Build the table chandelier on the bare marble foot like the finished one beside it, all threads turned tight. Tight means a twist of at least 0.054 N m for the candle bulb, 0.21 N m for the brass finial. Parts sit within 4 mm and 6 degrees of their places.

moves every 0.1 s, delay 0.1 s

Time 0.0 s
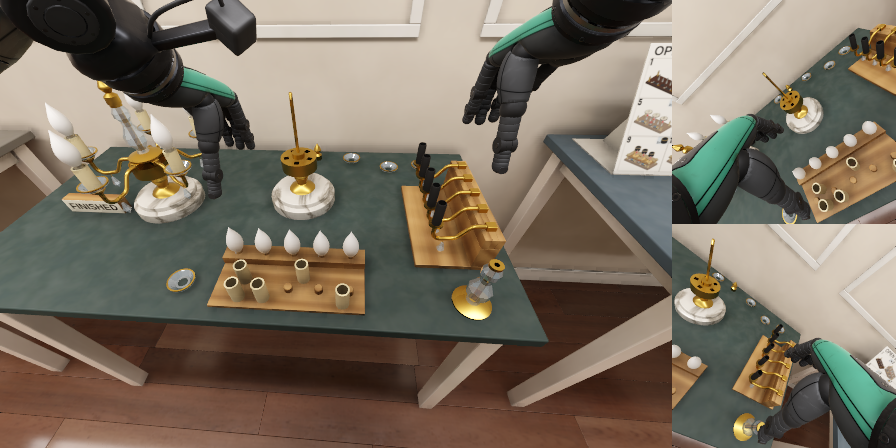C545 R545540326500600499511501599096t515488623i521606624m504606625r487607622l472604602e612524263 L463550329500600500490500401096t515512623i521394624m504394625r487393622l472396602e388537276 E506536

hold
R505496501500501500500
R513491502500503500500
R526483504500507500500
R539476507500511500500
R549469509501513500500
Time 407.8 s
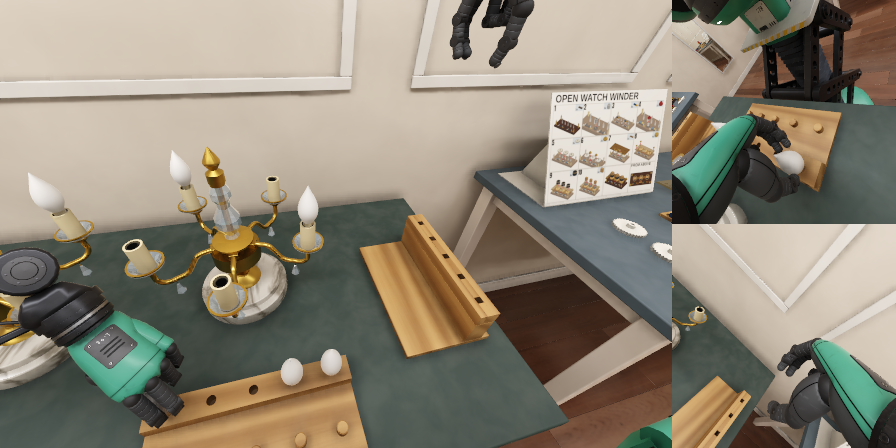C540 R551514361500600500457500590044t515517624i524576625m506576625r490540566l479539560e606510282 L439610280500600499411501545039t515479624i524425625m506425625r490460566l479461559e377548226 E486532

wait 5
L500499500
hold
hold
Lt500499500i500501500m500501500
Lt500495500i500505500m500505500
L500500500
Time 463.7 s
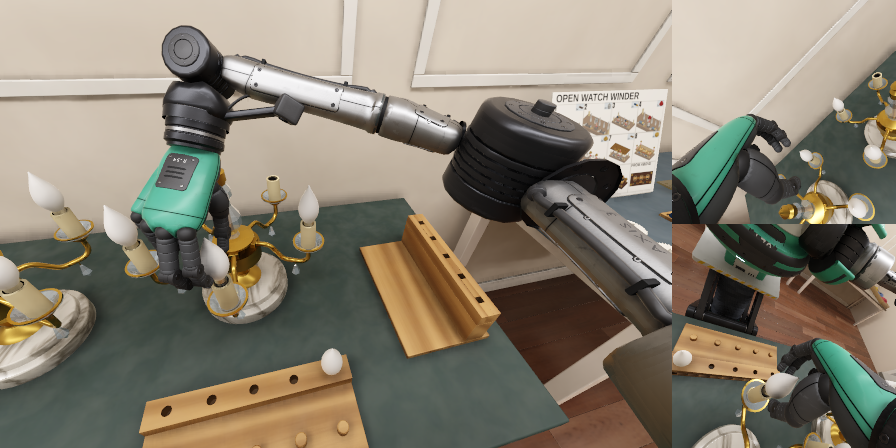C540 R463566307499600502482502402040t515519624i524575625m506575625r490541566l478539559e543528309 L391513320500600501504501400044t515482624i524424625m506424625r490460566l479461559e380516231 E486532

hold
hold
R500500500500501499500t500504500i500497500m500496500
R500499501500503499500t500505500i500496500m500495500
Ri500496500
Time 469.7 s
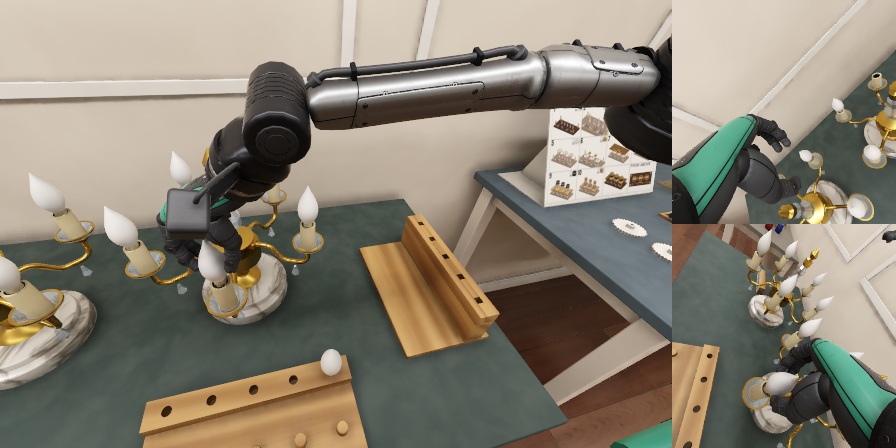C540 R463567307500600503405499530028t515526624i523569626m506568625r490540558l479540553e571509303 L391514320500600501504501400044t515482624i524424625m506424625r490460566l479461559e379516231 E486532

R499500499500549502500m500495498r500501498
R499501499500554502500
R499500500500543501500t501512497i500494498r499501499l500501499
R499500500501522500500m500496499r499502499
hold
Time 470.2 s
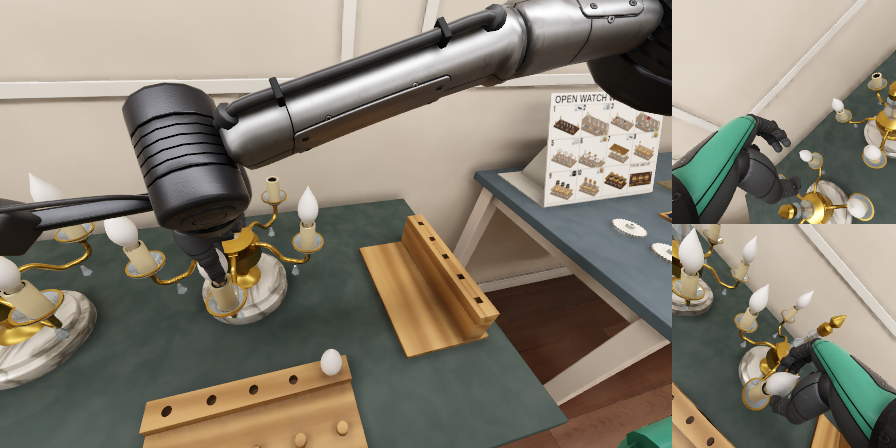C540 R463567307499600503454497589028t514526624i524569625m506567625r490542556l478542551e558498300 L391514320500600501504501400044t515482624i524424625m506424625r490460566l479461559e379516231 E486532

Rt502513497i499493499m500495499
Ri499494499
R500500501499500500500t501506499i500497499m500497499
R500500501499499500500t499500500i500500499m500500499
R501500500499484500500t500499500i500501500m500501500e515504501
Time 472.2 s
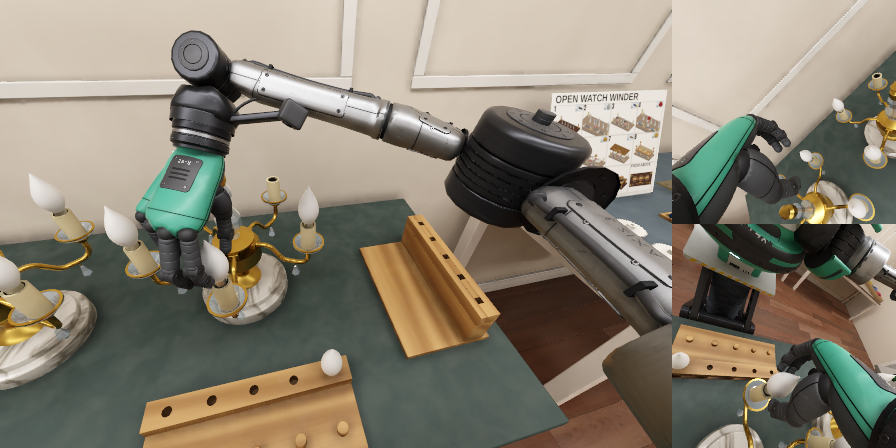C540 R463567307499600502480501402040t515519624i524574625m506574625r490540566l478539559e545530309 L391514320500600501504501400044t515482624i524424625m506424625r490460566l479461559e380516231 E486532

R501500500
hold
hold
R499500499501501500500t500503500i500498500m501497500e502495500
R499499499501502500500t500505500i500496500m501496500
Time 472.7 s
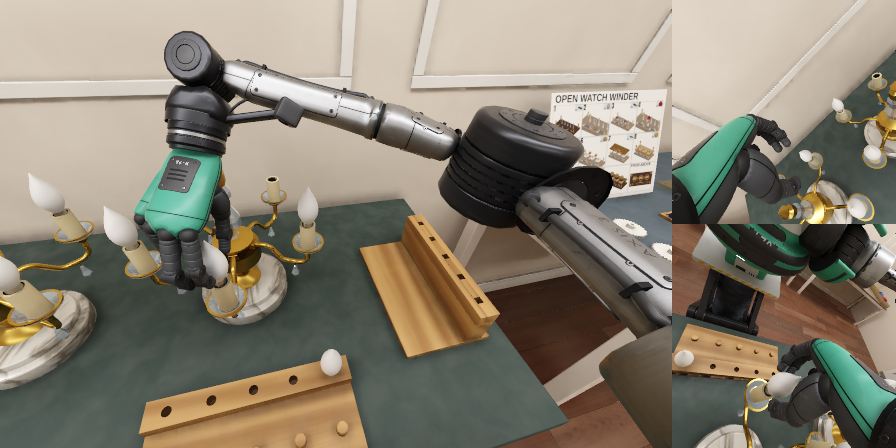C540 R463567307500600502481502402040t515520624i524574625m506574625r490541566l479539560e543530309 L391514320500600501504501400044t515482624i524424625m506424625r490460566l479461559e379516231 E486532

R500499500501502500500m500496500
R500500500501506500500t500504500i500496500m500496500
R501500500500525501500t500499500i500501500m499500500
R501500500500545502500t501505499i499499500m500498499r500500499l500500499e544499503
R502500500500555502500t501511497i499496499m500496498r500500497l500500497
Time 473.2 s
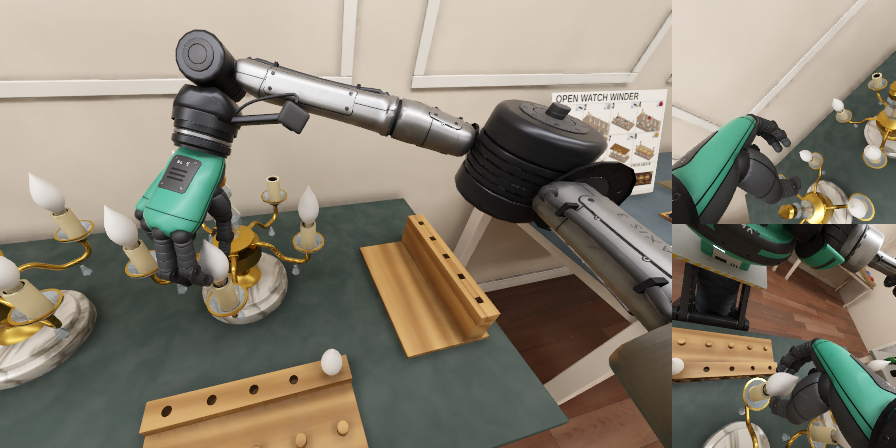C540 R463567307500600503466503406031t515524624i524570625m506569625r490541566l479539560e547529309 L391513320500600501504501400044t515482624i524424625m506424625r490460566l479461559e380516231 E486532

R502499499500557502500t501513497i499494499m500494498l501500497e550487496
R501500499499557503500i499494499r500500497
R500500499499556503500i499493499m500494499r500500497l501501498e535469489
R500499499500552503500t502512498l500500498
R500499498500548502500r500500497l500500498e509460487
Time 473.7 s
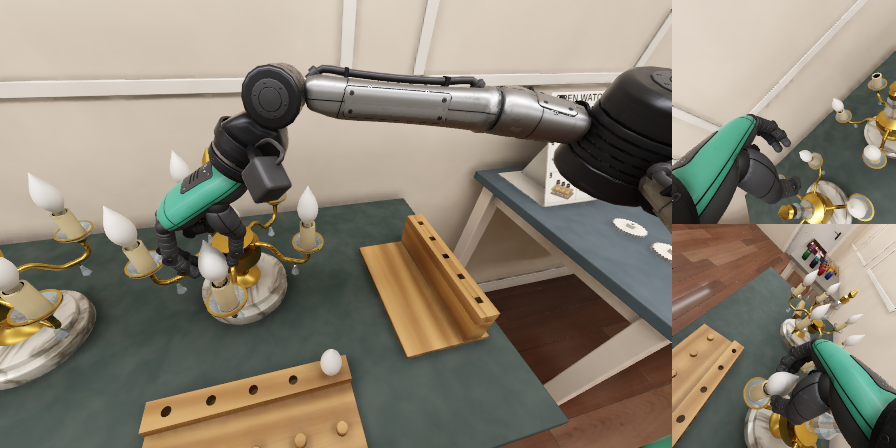C540 R463567307500600503401501486028t514526624i523570625m506568625r490540561l479540555e569521307 L391513320500600501504501400044t515482624i524424625m506424625r490460566l479461559e379516230 E486532

R499500498500547502500t502512497l500500498
R499501499500548502500r500501497l500501498e490478495
R499501499500549502500e480492501
R499500500500552502500
R499500500500552502500m500494498r500501498l500501498
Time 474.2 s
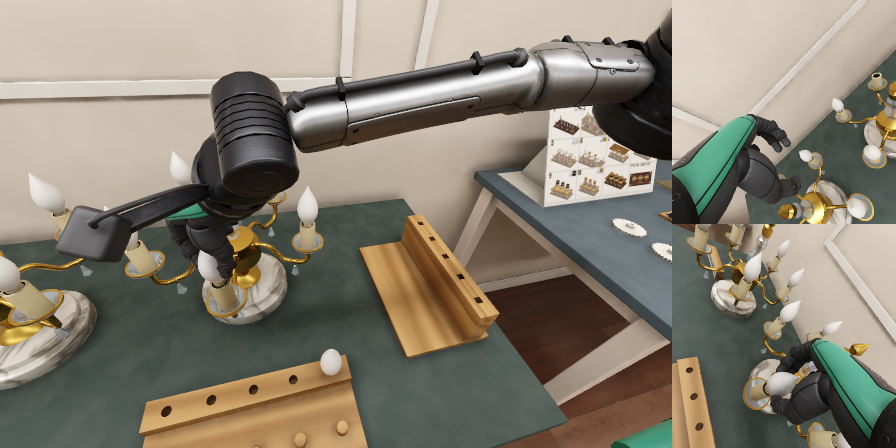C540 R463567307499600503424498565028t514526624i523570625m506568625r490541558l478540553e568507303 L391513320500600501504501400044t515482624i524424625m506424625r490460566l479461559e379516231 E486532

R499499500500535501500
R499500500500515500500
Rr499501499l500501500
hold
Rt502509498i500496499m500496499r500501500
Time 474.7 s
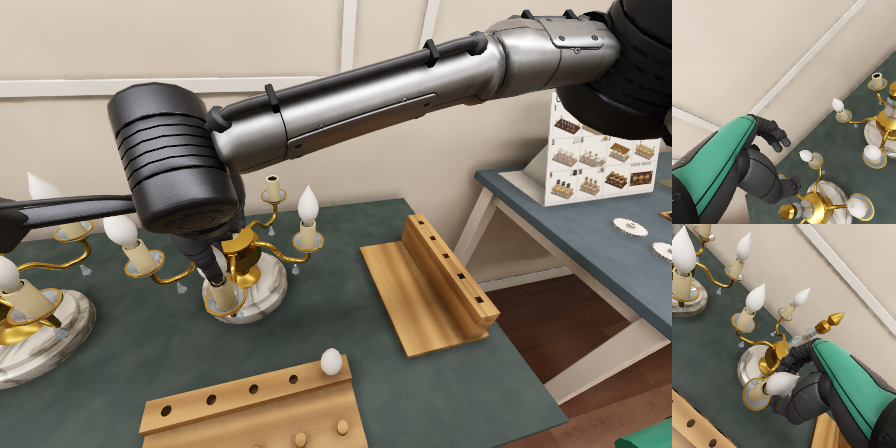C540 R463567307499600503456497590028t515526624i523569625m506568625r490542556l478542551e557504303 L391513320500600501504501400044t515482624i524424625m506424625r490460566l479461559e379516231 E486532

R500500500500499499500t500503500i500498500m500499500r501500500l500499500
R500500500500494499500t500499500i500501500m500501500
R500500500500475499500t500499500m500501500r500499500e521508502
R501501500500456499500t500499500i500502500m500502500
R502500500500448499500t500498500i500503500m500502500e537519502
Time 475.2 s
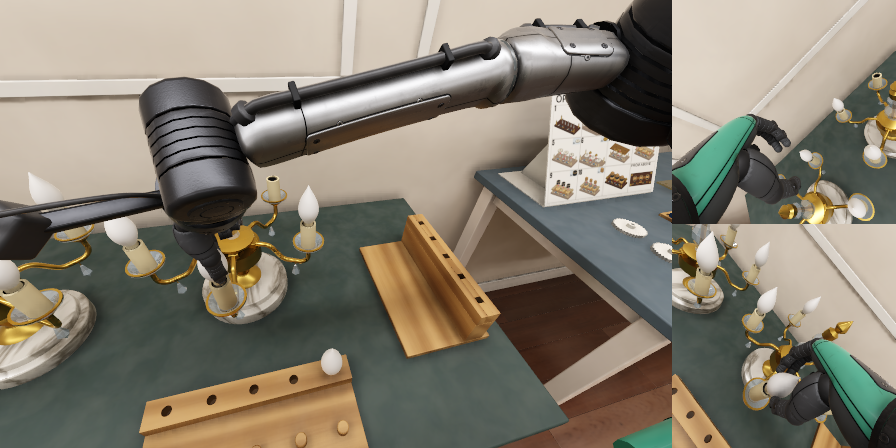C540 R463567307500600503437498577032t515524624i524571625m506570625r490542556l478541551e560505303 L391513320500600501504501400044t515482624i524424625m506424625r490460566l479461559e380516231 E486532

R502500500500449499500t500497500i500504500m500504500
R500499500500451499500
R499499500500451499500i500501500
R499499501500450499500t500499500r500499502l500500502
R500499501500448499500t500498500r500499506l501499503
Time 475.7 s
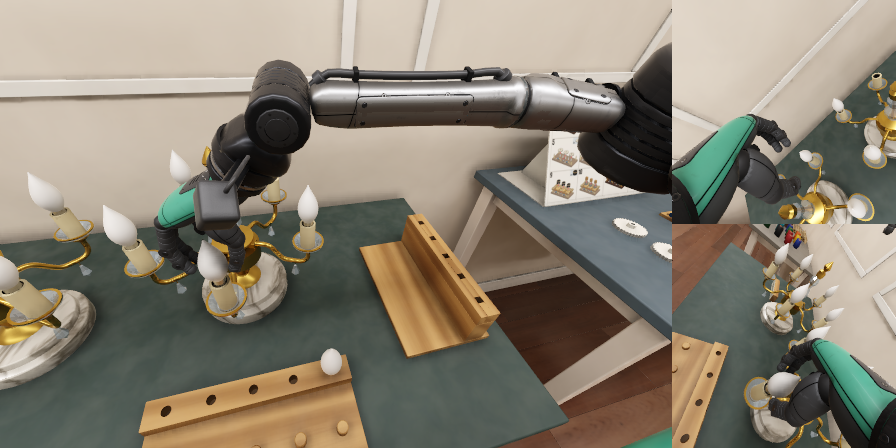C540 R463567307501600503400501500038t515521624i524575625m506574625r490542556l478541551e572517305 L391513320500600501504501400044t515482624i524424625m506424625r490460566l479461559e379516231 E486532

R500500501500446499500m500501500r500499505l501498506
R500500500500443498500
R499500500500442498500r500500502l500500503
R499500499500441498500r500500502l500500502e447506500
R499500499500447498500r500500502
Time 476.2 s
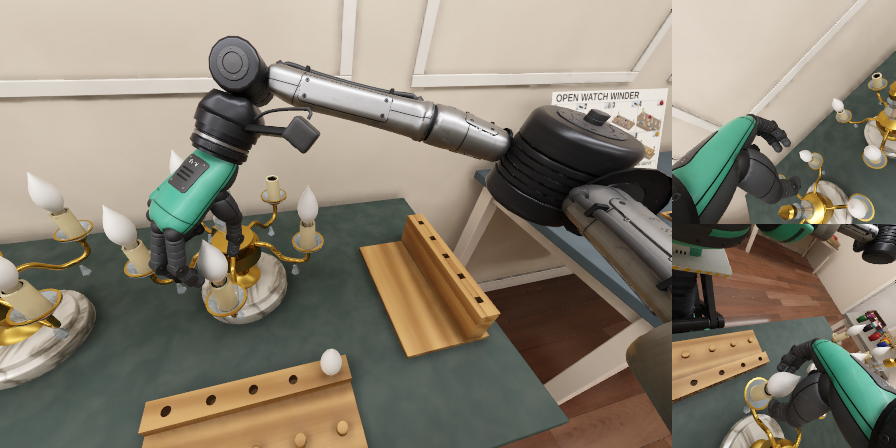C540 R463567307500600502444502417041t515519624i524575625m506575625r490540562l478539557e556530310 L391513320500600501504501400044t515482624i524424625m506424625r490460566l479461559e379516230 E486532

R500499499501467499500r500500502l501500502
R500500499501487499500r500500502
Rr500500502
hold
hold
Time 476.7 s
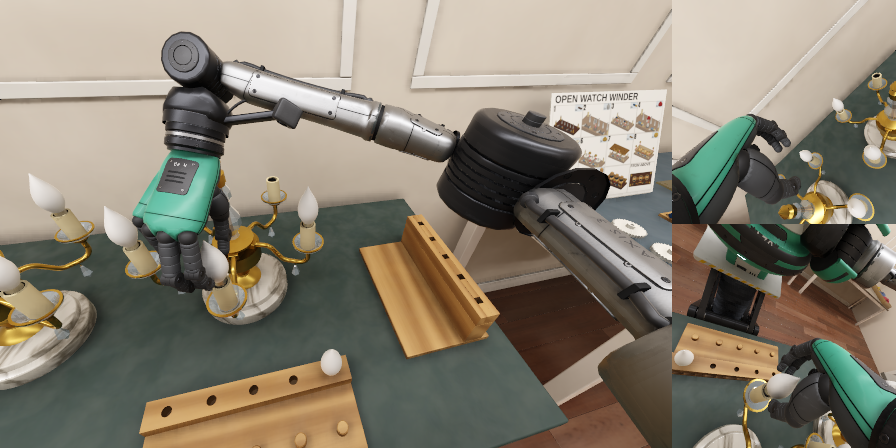C540 R463567307500600503481502402041t515519624i524575625m506575625r490540566l479539560e542531309 L391514320500600501504501400044t515482624i524424625m506424625r490460566l479461559e379516231 E486532

Rm500499500
R500500501500501500500t500505500i500495500m500495500
R500500501500502501500
R500499501500503501500i500495500m500495500
R500499500500507500500t500504500i500496500m500497500
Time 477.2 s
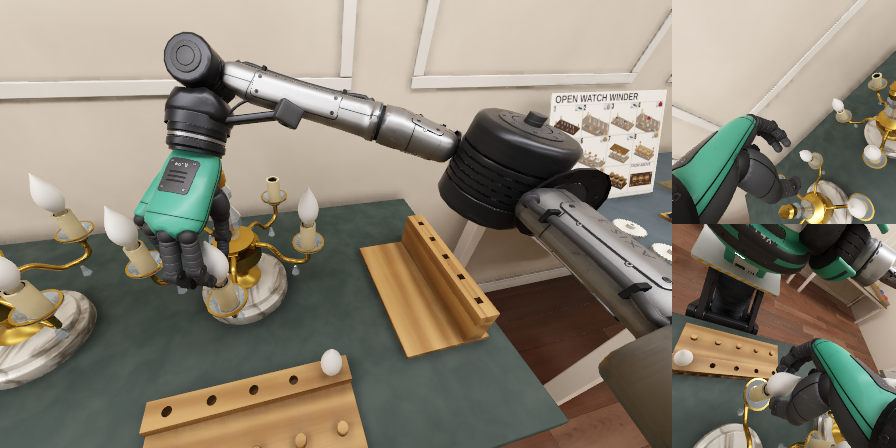C540 R463567307499600503479502402032t515523624i524571625m506570625r490540566l479539560e543531309 L391514320500600501504501400044t515482624i524424625m506424625r490460566l479461559e379516231 E486532

R501500500500525500500i500498499m500498499e524498503
R501501500500544501500t501508498i499496499m500496498r500500497l500500498
R502500501500555502500t502512497i499494499m500494498e552495501
R502499500499558503500r500500497l501500497
R501499500499556503500t501512497i499491498m500493498r500500497e544481493
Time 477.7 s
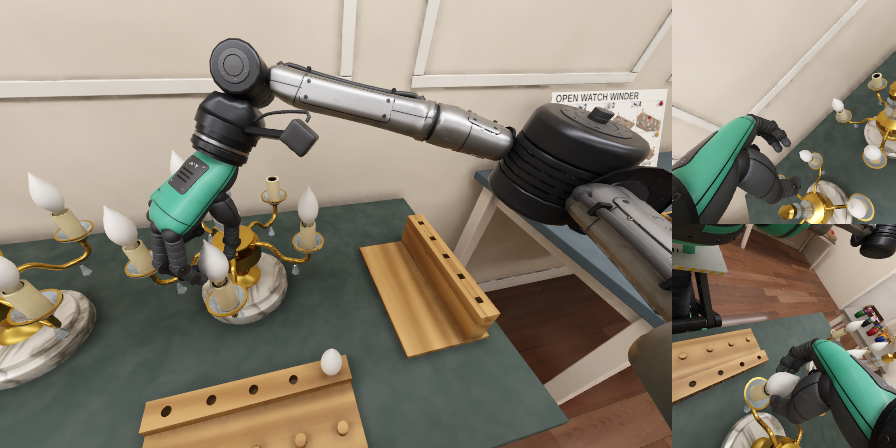C540 R463567307501600503426503433028t515526624i524569626m506569625r490540563l479539558e557530310 L391513320500600501504501400044t515482624i524424625m506424625r490460566l479461559e379516230 E486532

R500500499500554502500l501500498
R500500499500552502500r500500497l500500498
R500500499500550502500t501513497l500500498
R500500499499549502500i499493498r500500497l500500498
R500500499499549502500e490481497
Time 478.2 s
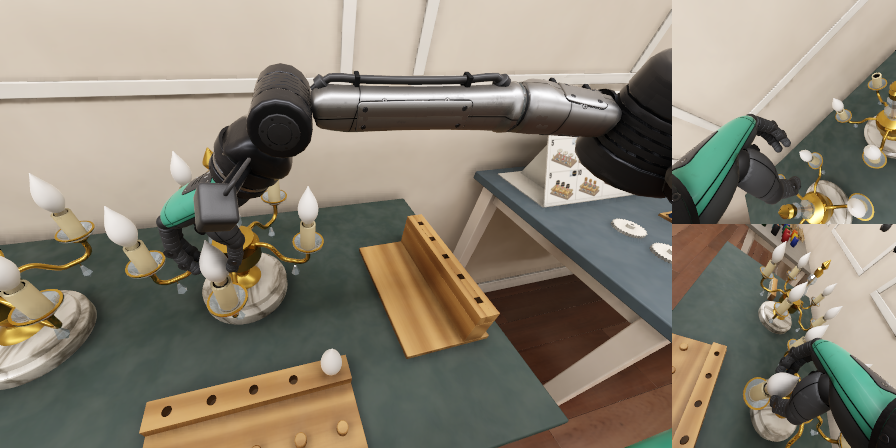C540 R463567307500600503401500511028t515525624i524568625m507568625r491540560l479539555e572518306 L391513320500600501504501400044t515482624i524424625m506424625r490460566l479461559e379516231 E486532

R499500500500550502500r499501498l500501498
R499500500500554501500
R499500500500552501500
R499500500501533501500r500501499l500501499
R499500500501513500500
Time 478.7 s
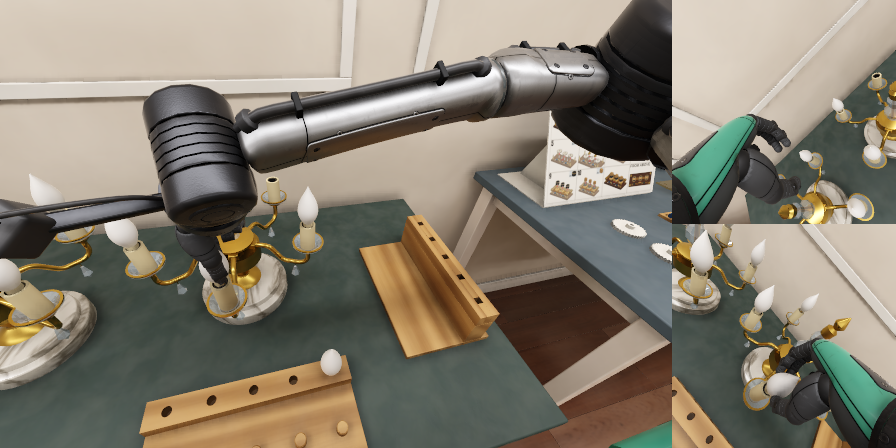C540 R463567307499600502452497587028t514525624i524568625m507568625r490541557l478541552e560509305 L391514320500600501504501400044t515482624i524424625m506424625r490460566l479461559e379516231 E486532

hold
Rr500502499
Rt501509498i499495499m499496499r500501500
R501500500500499500500t500503500i500499500m500499500
R501500500499493500500t500499500i500501500m500501500r500499500
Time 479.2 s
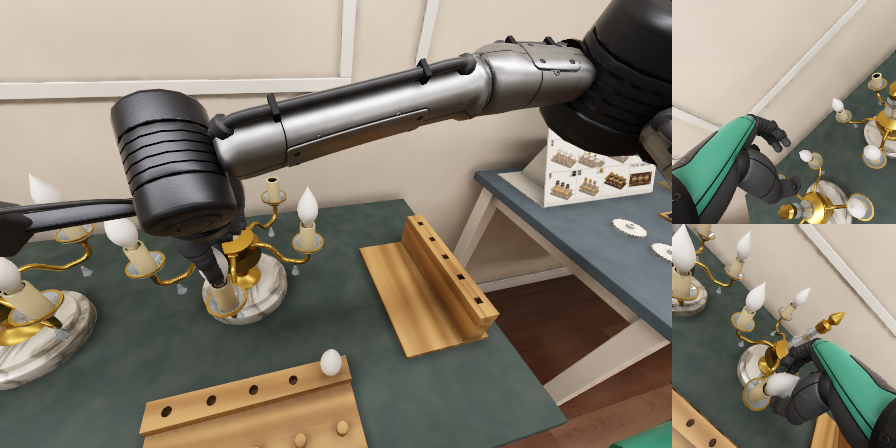C540 R463567307499600503456497590028t514525624i524568625m506568625r490543556l478541551e557508305 L391514320500600501504501400044t515482624i524424625m506424625r490460566l479461559e379516231 E486532

R501500500499473499500t500499500i500501500m500501500r500499500
R501500500500454498500t500498500i500502500m500502500e535515501
R502500500500447499500t500498500i500503500m500503500
R501499500500448500500t500497500i500504500m500504500
R500498500500449500500i500502500
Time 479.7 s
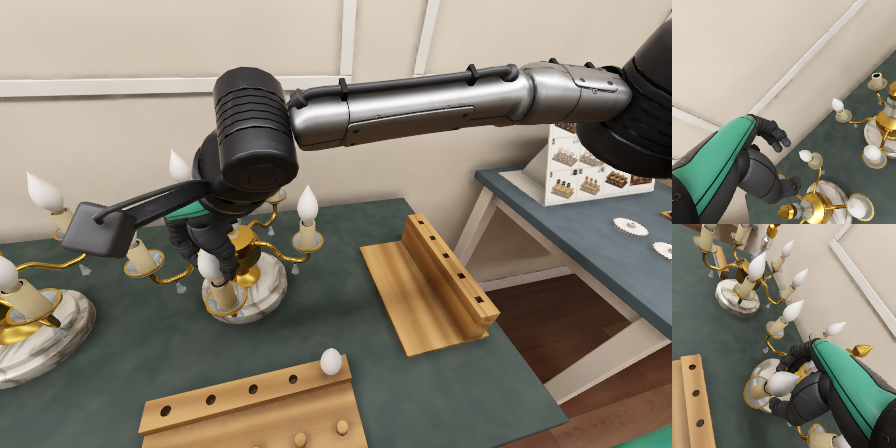C540 R463567307501600502412500547035t514522624i524572625m506572625r490542556l478541551e568513305 L391513320500600501504501400044t515482624i524424625m506424625r490460566l479461559e379516230 E486532

R499499500500450500500r500500502l500499501
R499499501500450499500m500501500l500499504e491534508
R500500501500446499500t501499500i499501500r500499505l500499503
R500500501500443499500l501499506
R500500500500441499500l501499504
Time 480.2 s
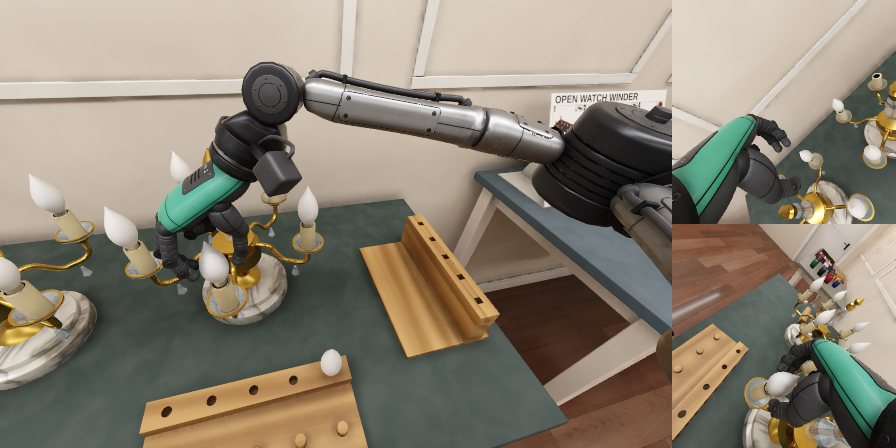C540 R463568307500600502409501459039t515520624i524574625m506574625r490541560l478540555e568528308 L391514320500600501504501400044t515482624i524424625m506424625r490460566l479461559e379516231 E486532

R499499500501441499500r500500502l501499504e450508503
R499500499501441499500r500500502e446497499
R499500499501452499500r500500502l500500501
R500499499500474499500r500500502
R501499500501492499500r500500502
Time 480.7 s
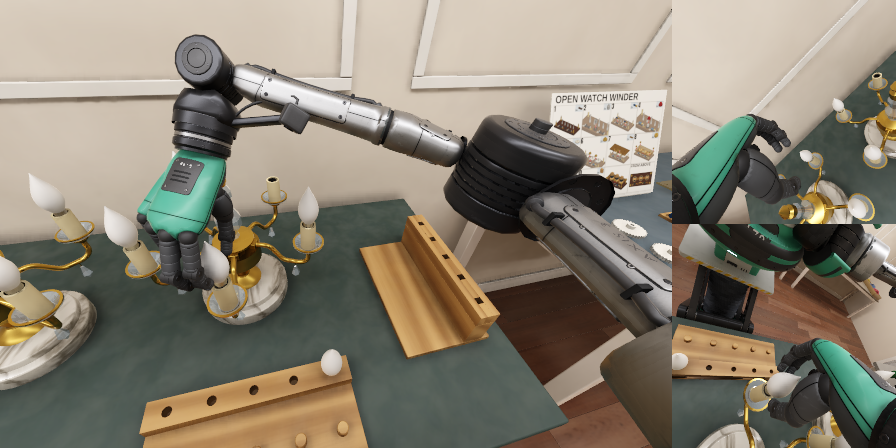C540 R463568307499600502479501402040t515520624i523574625m506574625r490540564l479539560e545532309 L391514320500600501504501400044t515482624i524424625m506424625r490460566l479461559e379516231 E486532

R501500500501499499500
hold
R500500500
Rt500505500i500495500m500495500
R499499500501502500500
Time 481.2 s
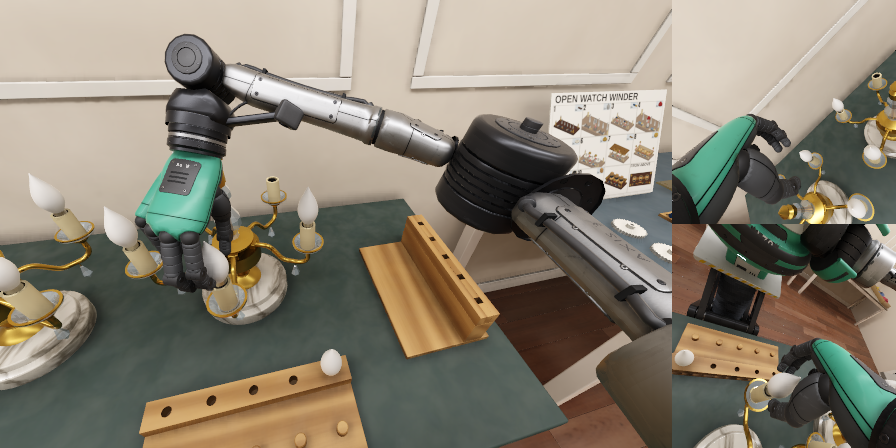C540 R463568307500600502481502402040t515520624i523574625m506574625r490540565l479539560e542532309 L391514320500600501504501400044t515482624i524424625m506424625r490460566l479461559e379516231 E486532

R499500500501503500500i500495500m500495500
R500500500500503500500t500499500i501500500m500499500
R500500500500513500500t500504499i500498499m500498499l500500499e513497502
R500500500500533501500t501510498i499495499m500496498r500500497l501500497
R501500501500550502500t501513497i499494499m500494498
